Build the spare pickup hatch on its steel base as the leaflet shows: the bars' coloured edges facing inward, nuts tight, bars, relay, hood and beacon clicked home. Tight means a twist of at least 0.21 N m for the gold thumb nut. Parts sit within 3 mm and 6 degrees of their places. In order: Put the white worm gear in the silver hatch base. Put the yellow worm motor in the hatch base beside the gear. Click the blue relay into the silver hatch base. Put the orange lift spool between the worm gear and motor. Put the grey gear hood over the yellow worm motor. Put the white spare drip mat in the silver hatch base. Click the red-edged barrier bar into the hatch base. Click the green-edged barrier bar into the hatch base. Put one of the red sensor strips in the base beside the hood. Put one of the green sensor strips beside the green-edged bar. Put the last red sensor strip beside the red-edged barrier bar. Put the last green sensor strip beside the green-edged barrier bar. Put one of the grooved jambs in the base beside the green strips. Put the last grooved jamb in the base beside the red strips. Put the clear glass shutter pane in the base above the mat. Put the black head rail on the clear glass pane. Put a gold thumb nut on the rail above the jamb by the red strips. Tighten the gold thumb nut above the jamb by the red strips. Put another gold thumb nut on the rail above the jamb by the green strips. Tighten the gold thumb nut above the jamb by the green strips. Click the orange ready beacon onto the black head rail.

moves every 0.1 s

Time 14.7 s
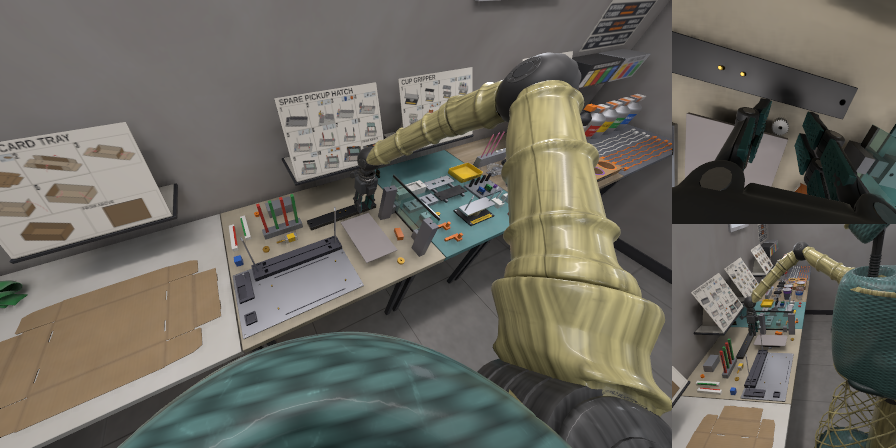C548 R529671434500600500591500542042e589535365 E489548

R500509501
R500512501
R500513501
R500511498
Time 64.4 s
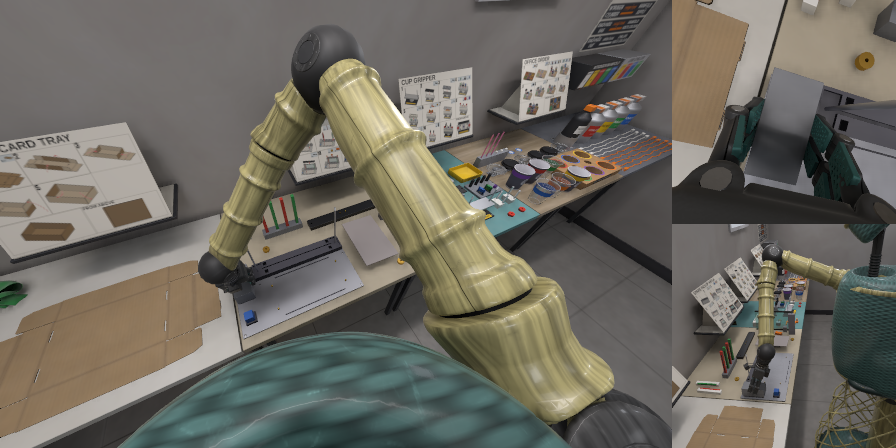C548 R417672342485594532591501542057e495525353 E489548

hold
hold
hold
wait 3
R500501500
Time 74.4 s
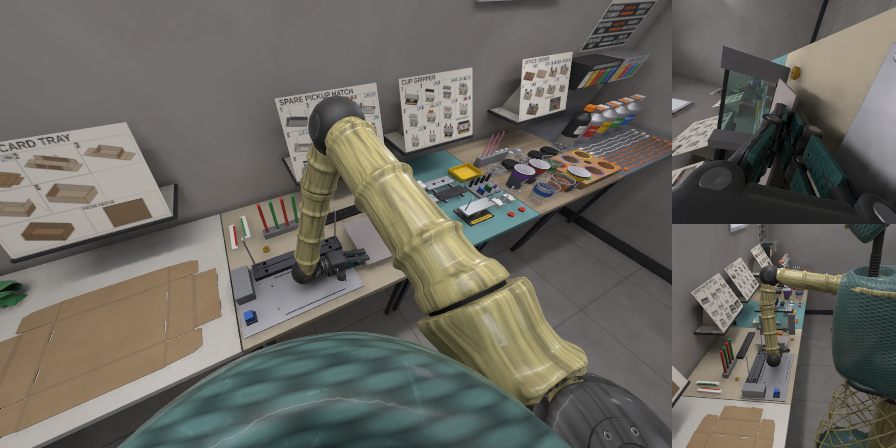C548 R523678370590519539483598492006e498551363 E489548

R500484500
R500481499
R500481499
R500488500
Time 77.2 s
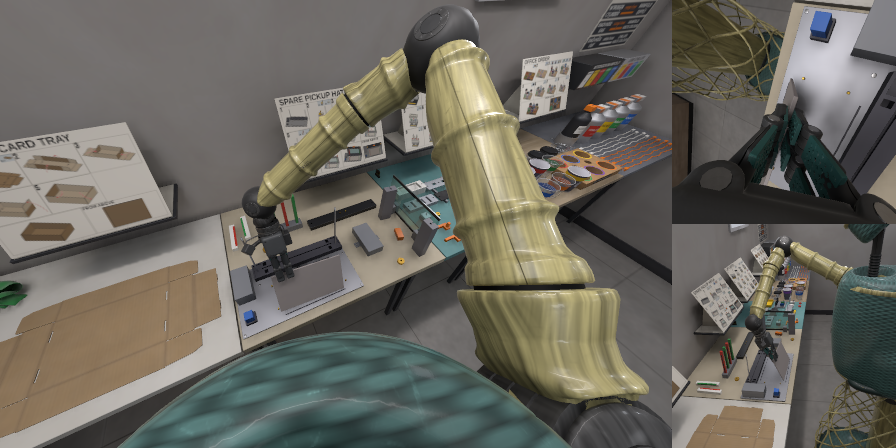C548 R459651337518591463462541583005e540521365 E489548

hold
R499503500
R499507499499500499500
R499509499
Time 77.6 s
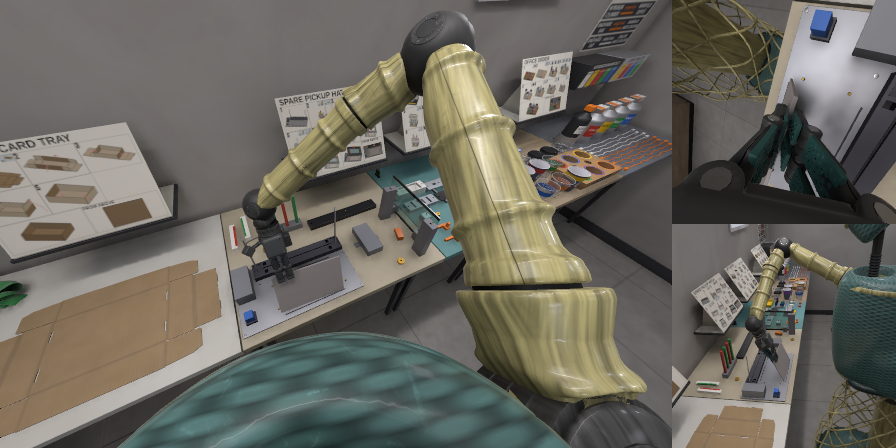C548 R458653337519591463463542583005e539522365 E489548

R499509499499500500540
R500506498499500501540
R501503498499500502540
R501500500500501502538
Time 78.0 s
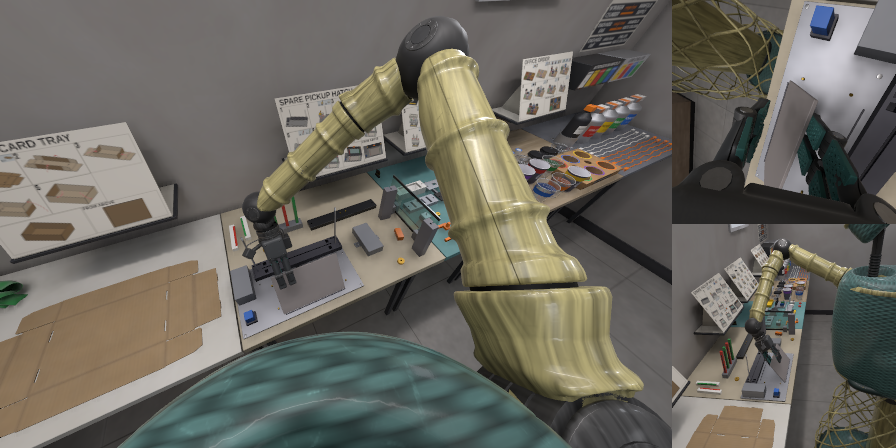C548 R458655337519591462462542582046e537524366 E489548

R500500500500501501500
hold
R499501501
R496510508503500502500
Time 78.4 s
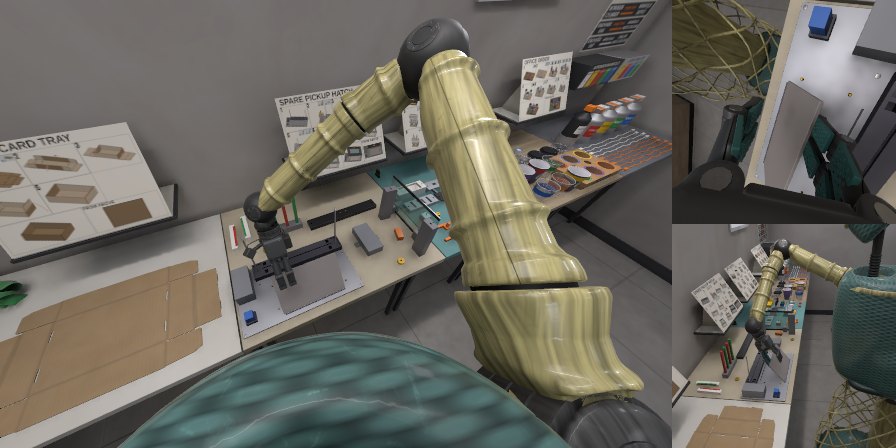C548 R458656338518591463462541583060e538525366 E489548

R493520516505500503500
R492528519507500504500e488509502
R492533519508500504500e483508501
R493534514507500504500e482510501
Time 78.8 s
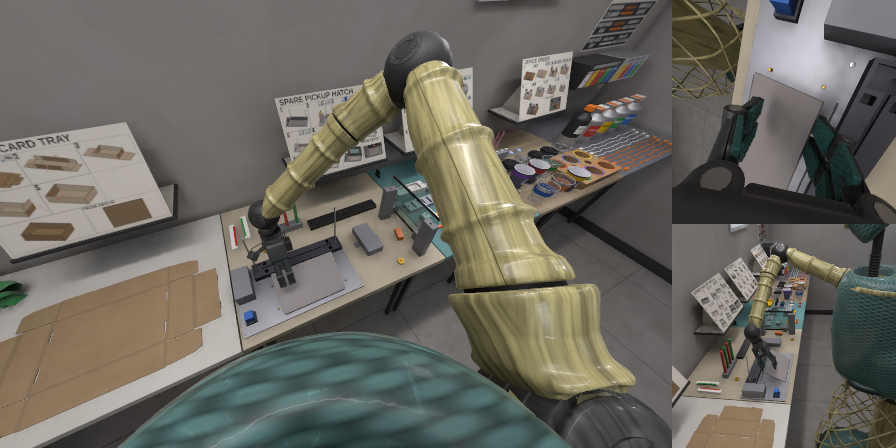C548 R455669345513595472460531586060e533529367 E489548

R495531510506500503500e484511501
R498523506
R499514503502500501500
R498507503
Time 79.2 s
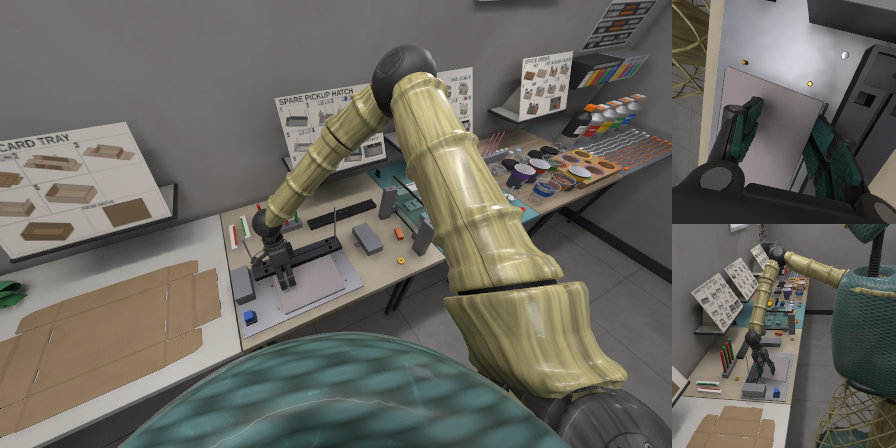C548 R454677348511596476459526588060e528533368 E489548

R498502504
R498497504
R498494504
R499492503
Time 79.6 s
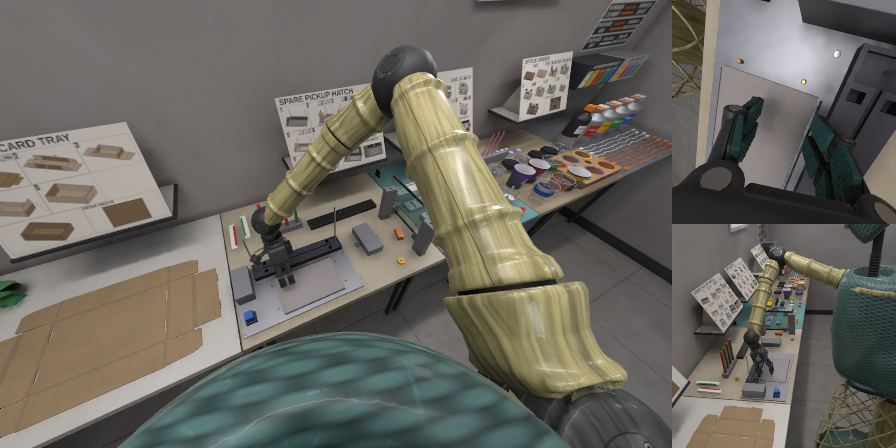C548 R453676350510597477459526588060e528533368 E489548

R499492502
hold
hold
hold
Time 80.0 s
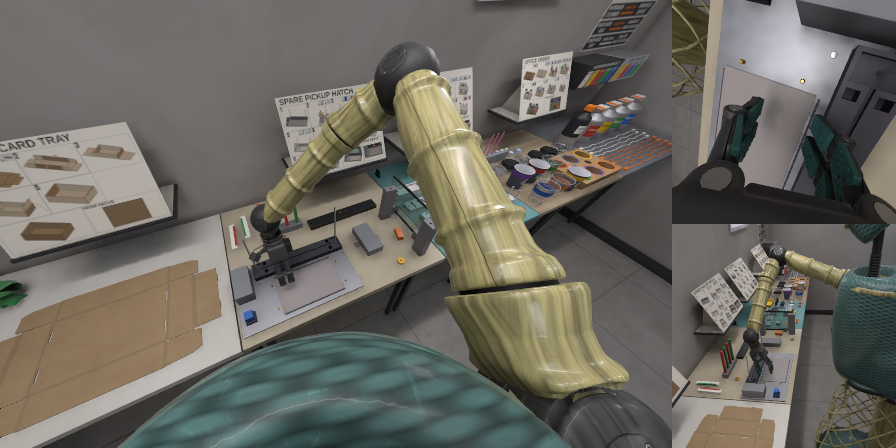C548 R453675350510597477459526588060e529532368 E489548

R500483500
R498465501500499500500
R489455509501492502500e510477493
R477456517501484504500e505485495
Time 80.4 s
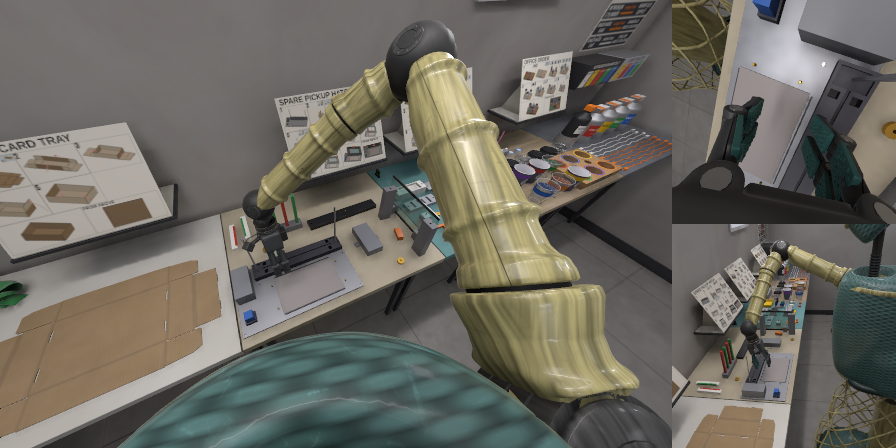C548 R450662352510597478455524586060e533525366 E489548

R462471529501476506500e494504501
R451489538501471508479e482523506
R446500541502468508500e474531507
R445502542503465508500e471535506
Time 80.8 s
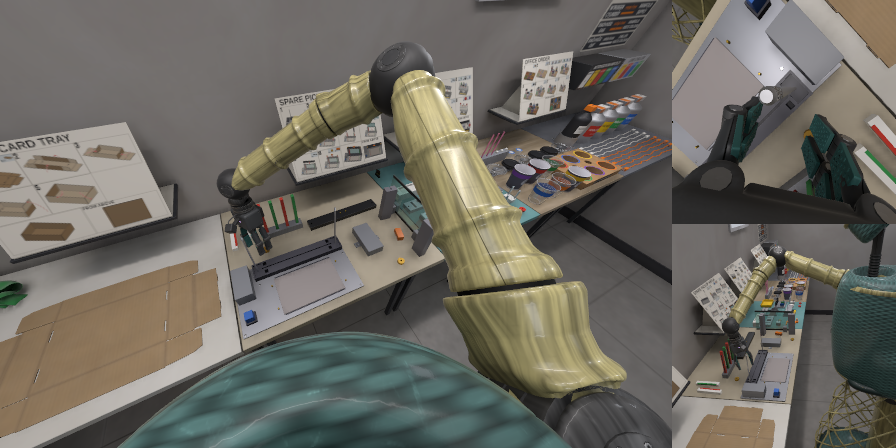C548 R428654369508598484417515554060e527532367 E489548

R446504541504464508500e468534503
R446507541505463508500e465534500
R446511540505463507500e463537498
R447517540505465506500e460541495
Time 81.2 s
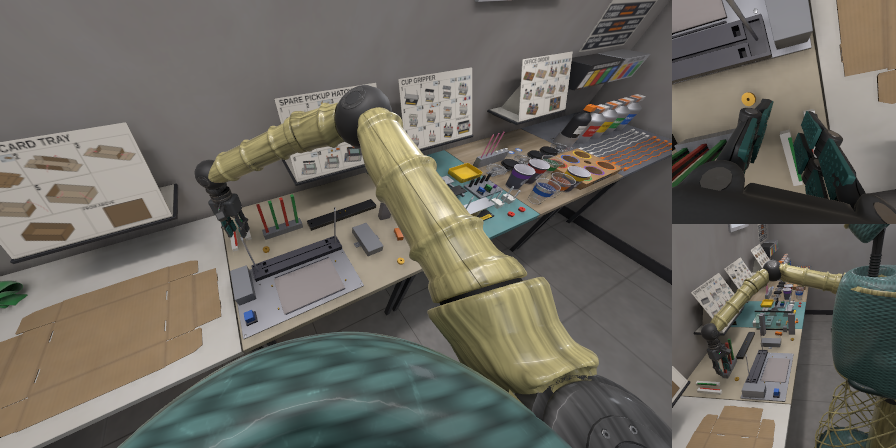C548 R405658388504600492400504503039e511549368 E489548

R452526537505468505500e459544492
R457533532505471505500e461544489
R471536521505479504500e471537491
R486533511504486502500
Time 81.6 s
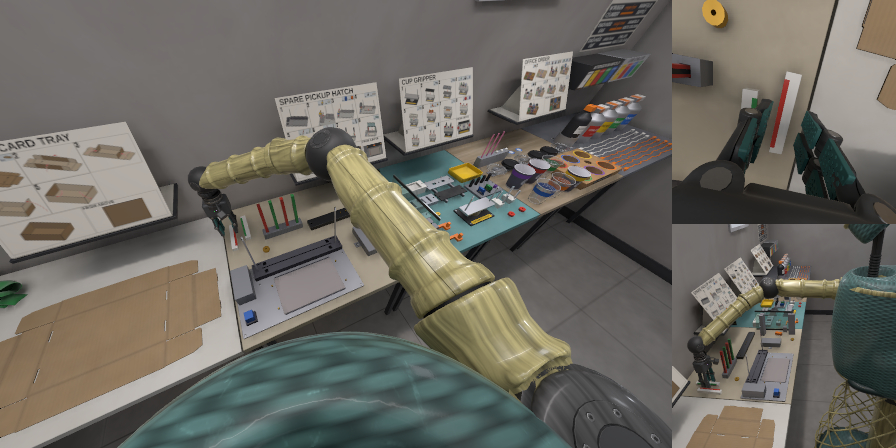C548 R390672399501600498406500466039e495568364 E489548

R495519504503493501500
R499507500
hold
hold
